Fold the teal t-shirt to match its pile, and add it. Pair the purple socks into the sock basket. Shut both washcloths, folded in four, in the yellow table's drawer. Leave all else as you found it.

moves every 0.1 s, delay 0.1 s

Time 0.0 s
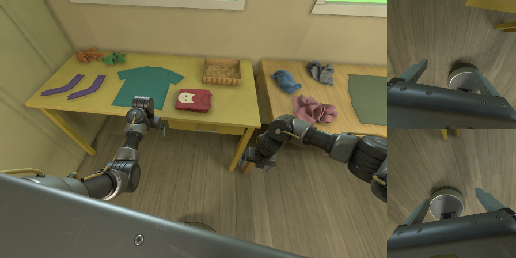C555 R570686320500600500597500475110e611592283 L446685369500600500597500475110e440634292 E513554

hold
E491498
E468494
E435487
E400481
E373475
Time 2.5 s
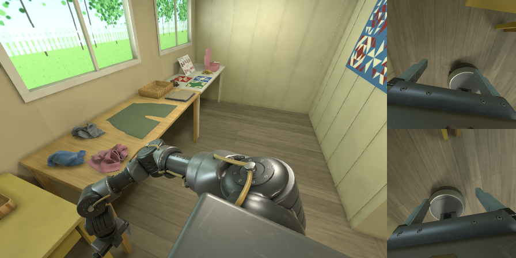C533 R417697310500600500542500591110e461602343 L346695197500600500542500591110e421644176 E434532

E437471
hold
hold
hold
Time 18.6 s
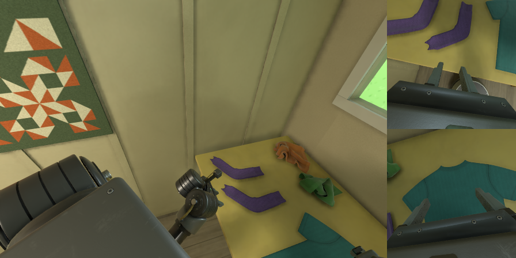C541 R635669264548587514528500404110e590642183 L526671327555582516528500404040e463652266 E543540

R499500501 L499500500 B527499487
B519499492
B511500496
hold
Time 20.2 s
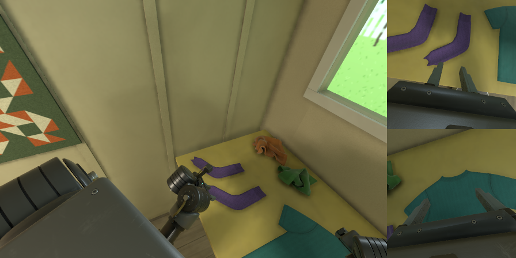C543 R629668280546587519539500408110e595641195 L514670330553582522539500408040e461651264 E536542

E360540
E353542
E360540
E381534
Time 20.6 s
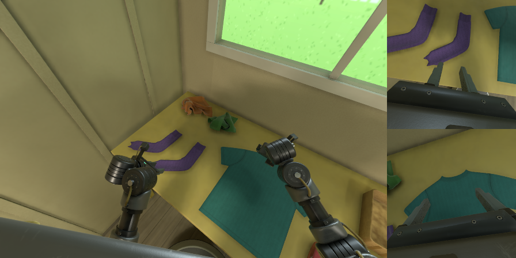C552 R578663343529587541582500442110e595637253 L454666324533582547582500442040e444647239 E504551

E414524
hold
hold
hold
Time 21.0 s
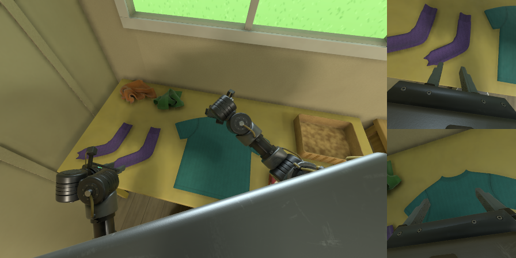C558 R531661365513587548597500475110e578634286 L422663304514582555597500475040e442644221 E484557

hold
hold
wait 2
R493502500499499500495 L508502499e511499497
R484504501499498500485 L518504498499500500500e521498492
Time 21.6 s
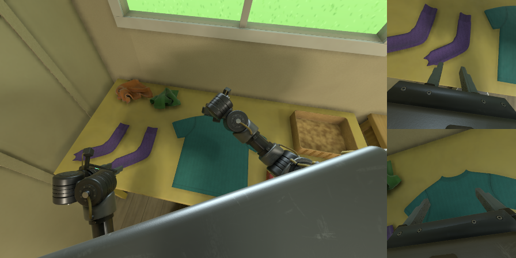C558 R529661365512587548597500476110e577634287 L420663302514582556597500476040e442644220 E483557

R473506501498496500500 L530506496498500500500e523498485
R468508501498495500475 L538507495497500501497e517498480
R463510500497494501500 L542509494497499501500e508499477
R462510501497493501489 L542509495497499501500
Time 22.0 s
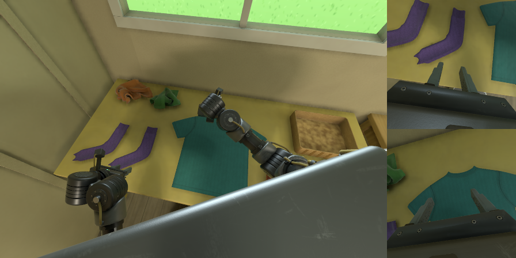C558 R520663365510588547598499481085e571634290 L431665301513584553597500476040e449643215 E483557

R461510501496493500500 L542509495497500500500
R462510502496493500487 L542508496497500500500
R463510501496493500500 L542508496497500500500e421501508
R464511501496492501484 L540510494496500500497e411495530
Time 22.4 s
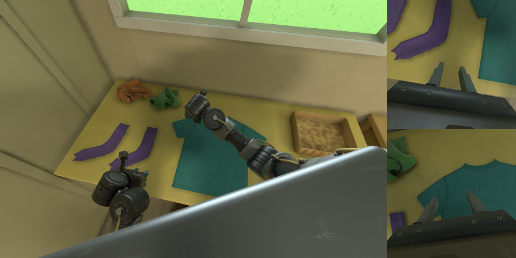C558 R505667367505590543599499490061e559633293 L448669299512586550597500477037e439644208 E483557

R464513501496491501500 L540511492495500500500e428488551
R465515502495491501485 L539512493495500500500e457485559
R469517503495491500500 L537514494494500501500e490490547
R473519503495491500500 L535517494492500501500e515499527
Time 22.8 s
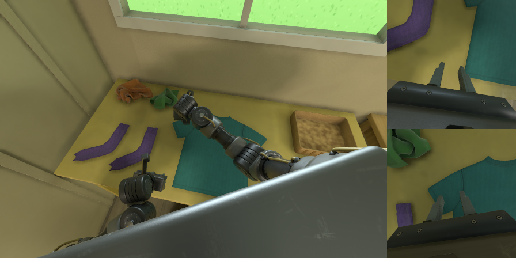C558 R491673367500593538600499502032e548632294 L465674296510589545598500478034e411640226 E483557

R476523504494492500500 L533520494490500501500e535505508
R478528503494493500500 L531524494488500502500e545508497
R484526502495495500500 L522523495489500502500e541507492
R492520501496497500500 L511518497491500502500
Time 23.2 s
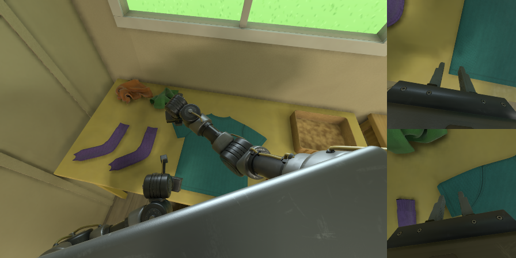C558 R480682369496596529599500513032e536627297 L477683294507594533598500479034e421641232 E483557

R497511501497498500500 L504510498495500501500
hold
hold
hold
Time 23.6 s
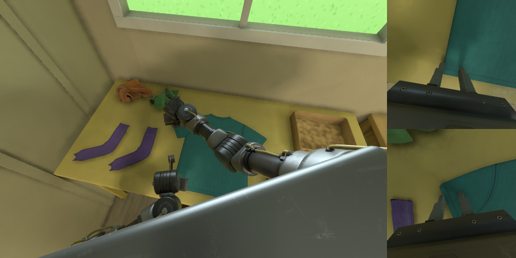C558 R477688369496597525599500517032e532625299 L481688293505597525598500479034e429642230 E483557

hold
hold
hold
L499500501
hold
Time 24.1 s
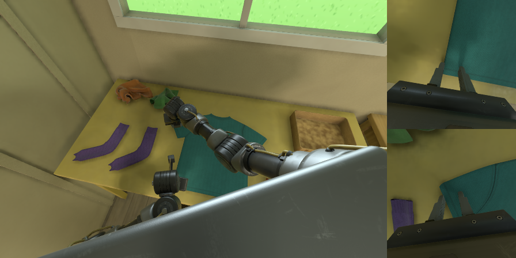C558 R477688369496597525599500517032e532625299 L480688293505597525598500479034e429642230 E483557

hold
hold
R500501501 L501501500
R500502501
R499503502500499500500 L500503500
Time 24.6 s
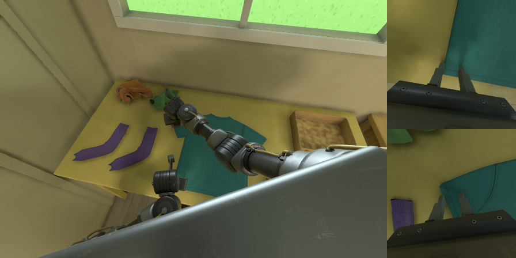C558 R478688369496597525599500517032e532625299 L480688293505597525598500479034e429643230 E483557

R499504503500498500500 L500504500
R499504504500498500500 L501505499
R500504504500498500500 L501504499
R500504504500498500500 L501504499
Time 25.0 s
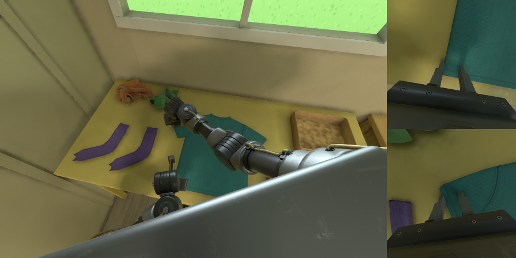C558 R477689371495597525598500518032e531624300 L481689293506597525598500479034e431643228 E483557

R499504503500498500500 L500504499
R499503502 L500503500500500500497
R499503502500499500500 L500503500
hold
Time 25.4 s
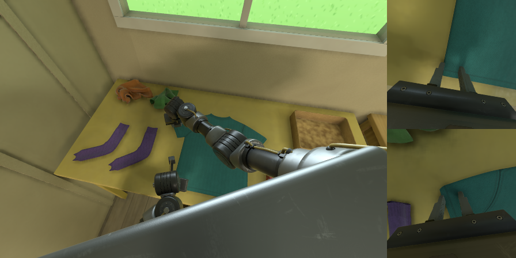C558 R477691372495597525598500521032e531623302 L481691293506597526598500479034e433644226 E483557

hold
hold
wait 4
R501503501500500500495 L500503500499500500497
R502503501500500500490 L501502500499500500492
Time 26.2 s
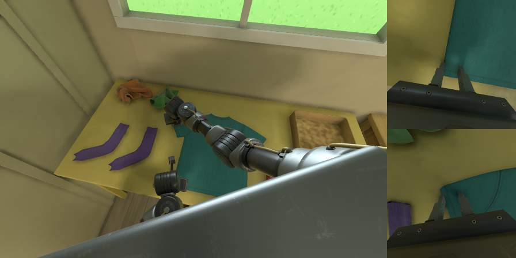C558 R477691373494597525598500522032e530622302 L481691293506596526598500479031e434644225 E483557

R503503501500500500490
R503503501500500500490 L501502500500500501497
R503503500 L502502499
R503503500500500499493 L502502499500500501495
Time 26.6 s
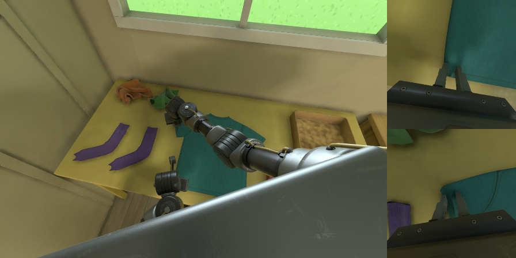C558 R477690373494597525598501522022e531623302 L482691293506597525598500479020e434644226 E483557

R503503500
R503503501500500499496 L502502500500500500497
R504502501
R504502500500500500497 L502502500500500500497
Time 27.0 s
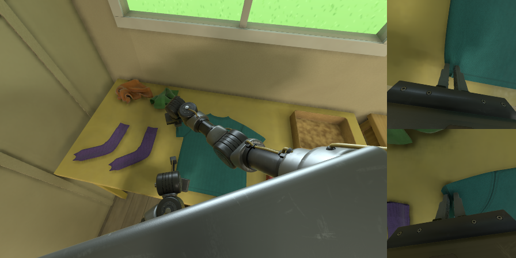C558 R478690373494597525598500522012e531623302 L482691293506597526598500479012e434643226 E483557

R504502500 L502502500
R503502501500500500497 L502502499500500500497
R503502501 L502501499
L502501499
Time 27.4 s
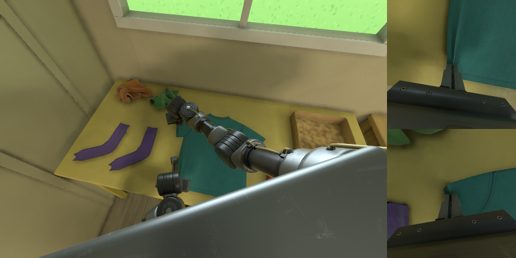C558 R479690373494597525598500522004e532623302 L483691293506596526598500479003e434643226 E483557

R503502500 L502502500
R503502500 L503501500
R503502500500500499490
hold
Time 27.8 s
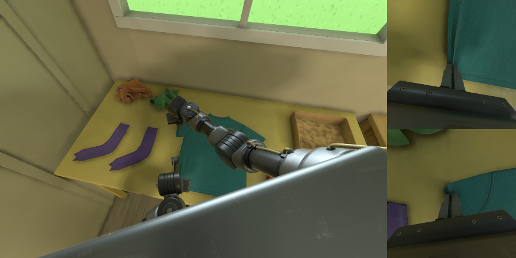C558 R480690373494596526598500522004e533624301 L484691293506596526598500479003e434643227 E483557

hold
hold
Re504497506
Re507494512
Re508491515
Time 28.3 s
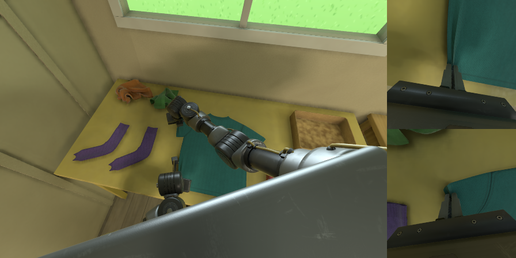C558 R480690373495596526598500522004e533623302 L484691293506596526598500479003e434643227 E483557

Re507490516
Re505488517
Re504486518
R501502500e502484518
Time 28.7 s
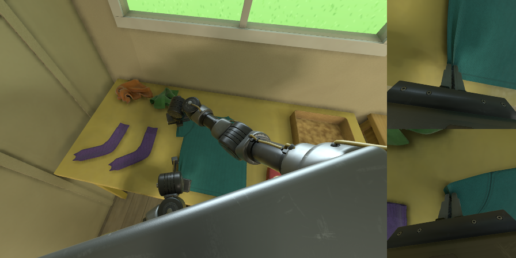C558 R480690373495596526598499522004e536619308 L484690293506596526598500479003e434643227 E483557

Re501483518
Re499483517
Re498482516
Re497481515
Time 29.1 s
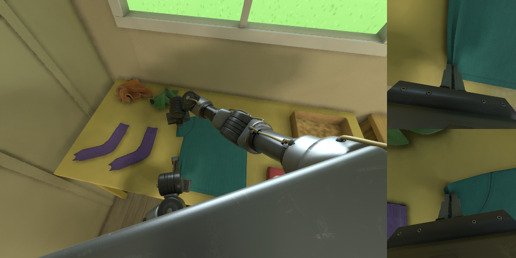C558 R480690373495596526598500522004e537613315 L484690293506596526598500479003e434643227 E483557

Re495481514
Re494482513
Re494482511
R502499500499501501500e497486510 L501500499
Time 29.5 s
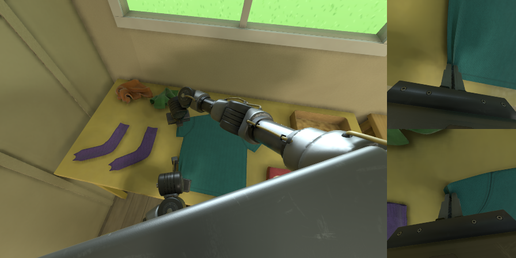C558 R480690373495596526598500522004e535606321 L484690293506596526598500479003e434643227 E483557

R503494500499502501500 L501498499
R506486499500504502500 L502495500501500501500
R507477498501506503500 L503492500502500501500
R511474497501507504500 L504490500502500501500
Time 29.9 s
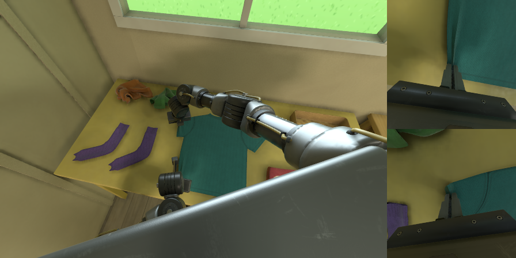C558 R481688373494597525598501519004e537602324 L484690292505596526598500479003e433643229 E483557

R512473497500508505500 L504490499502500501500
R514474497500508505500e526499505 L505490500502501501500
R515475497500508505500e524496506 L505491500502500500500
R517477497500508504500 L506492499502500500500
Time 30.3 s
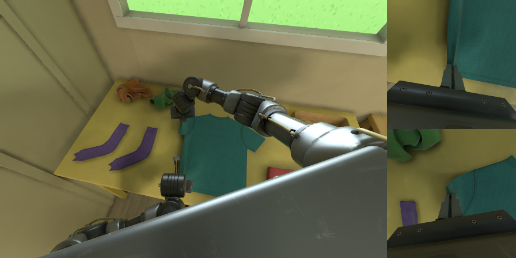C558 R486677371491596527599507508004e549603326 L486686292504596529598503478003e427640239 E483557

R519479496500508504500 L506493498502500501500
R521481496500508505500 L507493498502500501500
R523483496500508505500 L507493498502500501500
R525486495499509505500e528498501 L508494498
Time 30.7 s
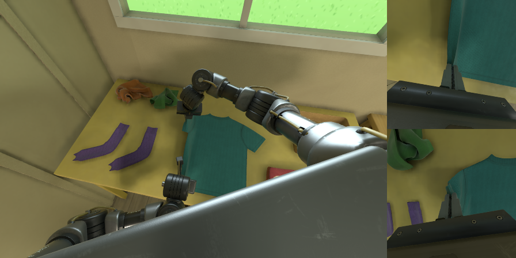C558 R493668370488595529599514498004e559603327 L488683292503595532598504479003e425637247 E483557

R526489494499509505500 L509495498501501501500
R527492494499508505500 L509497498
R527493494499508505500 L508497498501500501500
R528496494498508505500 L509498498500500501500
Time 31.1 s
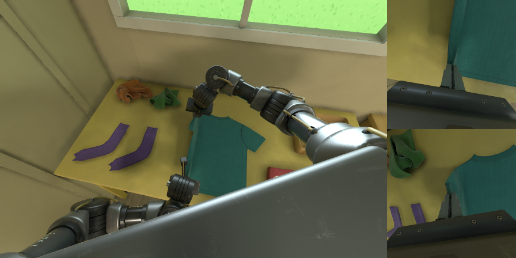C558 R504663367484594530597521486004e571603325 L492681291502594534597506478003e425634254 E483557

R528498494498509505500 L509498498500500502500
R528502494498509505500 L509500497
R527505494499508505500 L509501498500500502500
R527509494499508505500 L509503498
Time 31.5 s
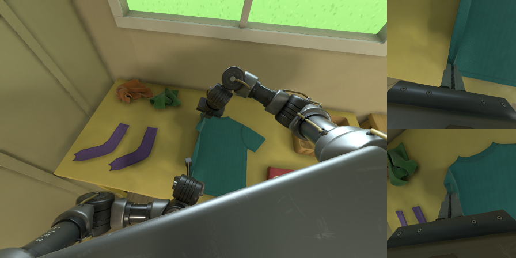C558 R515662365481593530593527474004e583604321 L495680290500594534597508478003e428632257 E483557

R526511494499508505500 L508503498499500501500
R524513495498508505500 L508503498499500501500
R523516495498508505500 L508504498499500502500
R522518496498508506500 L507506498498500502500
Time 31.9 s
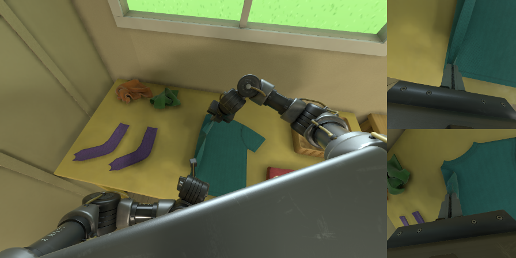C558 R525667363478593531587533463004e595607314 L499681289499594534597509478003e432633257 E483557

R520520496498507505500 L506507498498500502500
R518521496498507505500 L506506498
R517523496498508505500 L505507499499499502500
R515524496498508506500 L504507499498499502500
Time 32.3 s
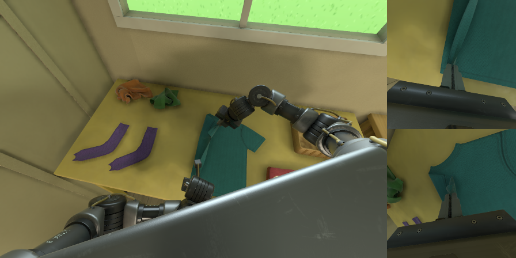C558 R534674361475592530580537453004e603610306 L501684289496595532597511478003e437634255 E483557

R513525497498508505500 L504507499498500502500
R511524498498507505500 L503506499498500501500
R507519499499505504500 L502506499
R504512499499503502500 L501504500499500501500
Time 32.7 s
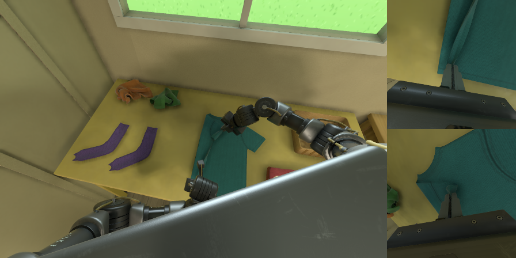C558 R539684360471591530572541444004e607613299 L503687288493595529597513478003e440635252 E483557

hold
R500501500500501500500
hold
hold
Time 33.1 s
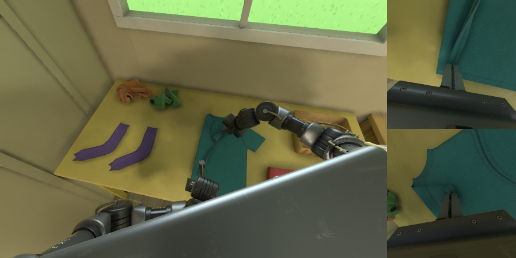C558 R540688359471591531569542441004e608614297 L503688288492596528597514478003e442635251 E483557

hold
hold
R499500500
R498500500 L500500499
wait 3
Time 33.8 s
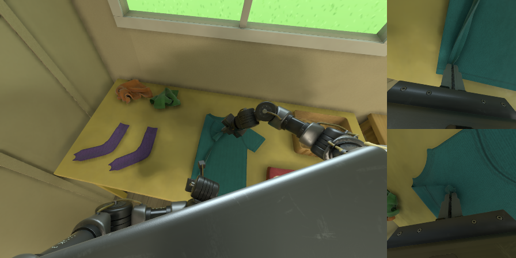C558 R540688359471591531569542441004e608614297 L503688288492596528597514478003e442635251 E483557

R497494501501497499500
R494487502502494496500e498493511
R489479503502491493500
R484475504503489491500
R479473505503488491500
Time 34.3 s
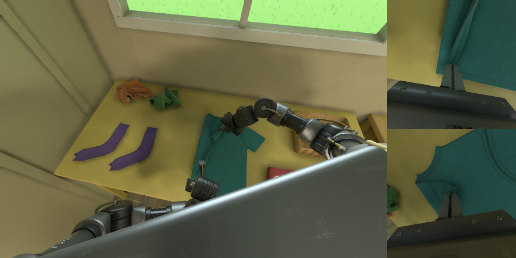C558 R538683360473591531575540447004e607612301 L503688288492596528597514478003e442635251 E483557

R478474505503488490500
R476475505502489490500
R474477505501490491500
R472480506500491491500e465482532
